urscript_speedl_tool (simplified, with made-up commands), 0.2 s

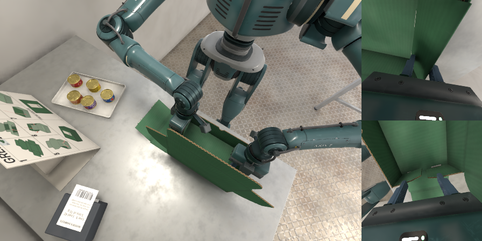R 43 577 251, 0 100 -1, -55 0 -84, 76. L 233 611 91, -18 95 -26, 84 1 -54, 33. Base. Camera 670, 6 90 43, 100 -6 0

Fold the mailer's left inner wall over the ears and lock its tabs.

right: speedl(in_tool([0.000, 0.000, 0.000, 0.00, 0.00, 0.00]), a=5)
right: rq_move(79)
left: speedl(in_tool([0.013, 0.034, 0.034, -0.02, -0.01, 0.01]), a=5)
left: rq_move(227)
set_base([0.000, 0.000, 0.00])
